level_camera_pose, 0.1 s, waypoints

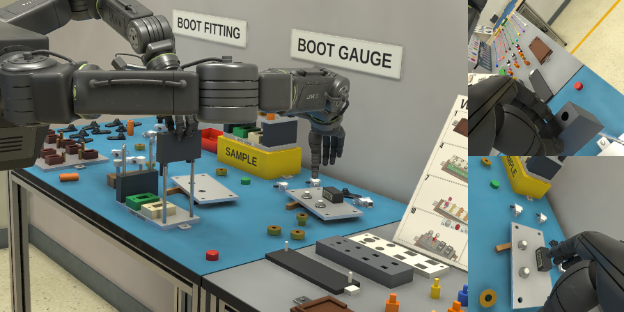R 181 425 1479, 0 100 1, 22 -1 98, 81, tips 13 -10 103, 18 89 104, 3 90 105, -11 90 102, -24 88 86. L -97 358 1449, 8 100 6, -59 0 81, 16, tips 13 -23 104, 17 -51 106, 3 -52 105, -10 -51 103, -23 -47 92. Base. Camera 549, 1 27 96, 100 -4 0
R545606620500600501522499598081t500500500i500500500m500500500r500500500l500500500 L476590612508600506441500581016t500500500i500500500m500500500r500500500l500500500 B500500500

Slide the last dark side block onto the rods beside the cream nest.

L476591612508599506441500581001t499476491i500515495m500504499r500505498l500499500
